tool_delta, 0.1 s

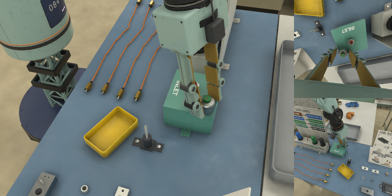R 95 540 442, 18 97 -17, 69 0 72, 56. Camera 646, -5 76 64, 100 7 0

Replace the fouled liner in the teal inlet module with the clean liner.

R500500498500500500500
